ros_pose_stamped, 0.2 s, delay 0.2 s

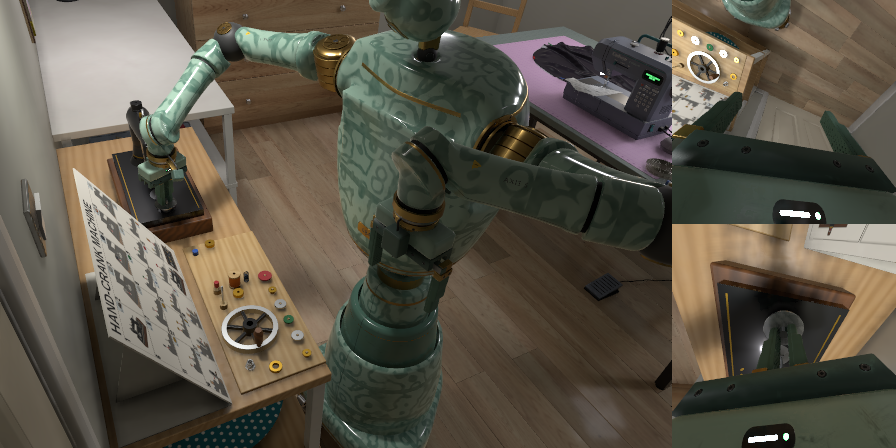R 405 -486 103, 4 -9 -99, 98 22 2, 12. L 338 258 381, 0 0 -100, 0 100 0, 110. Base. Camera 802 599 940, -53 -57 -63, -77 64 7
right_pose: {position: {x: 0.4054, y: -0.4865, z: 0.1032}, orientation: {x: 0.626, y: 0.778, z: -0.023, w: 0.046}}
right_gripper: {position: 0.0119}
left_pose: {position: {x: 0.3383, y: 0.2579, z: 0.3812}, orientation: {x: 0.000, y: 1.000, z: 0.000, w: 0.002}}
left_gripper: {position: 0.1100}
base: {forward: 0.0000, left: 0.0000, turn_left: 0.000}

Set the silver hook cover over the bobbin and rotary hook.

right_pose: {position: {x: 0.4054, y: -0.4865, z: 0.0932}, orientation: {x: 0.626, y: 0.778, z: -0.023, w: 0.046}}
right_gripper: {position: 0.0068}
left_pose: {position: {x: 0.3383, y: 0.2582, z: 0.3812}, orientation: {x: 0.000, y: 1.000, z: 0.000, w: 0.002}}
